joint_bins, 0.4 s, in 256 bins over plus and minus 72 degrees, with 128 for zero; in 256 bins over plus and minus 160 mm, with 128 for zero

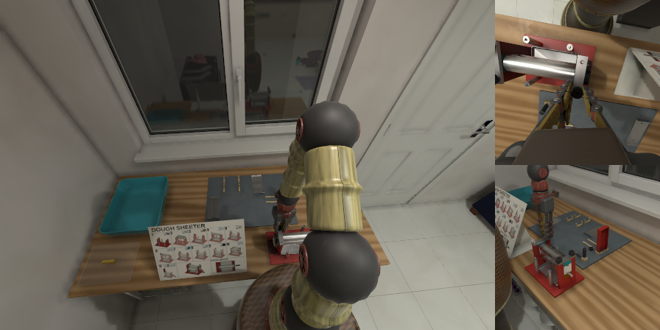R joints 29 11 42 117 0 11 161, 350 -178 178, 0 0 -100, 18 98 0, 22. Torso joints 380. Base. Camera 46 152 1090, 60 -31 -74, -46 -89 0

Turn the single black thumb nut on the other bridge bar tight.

128 128 128 128 128 128 128 72 128 128 128 128
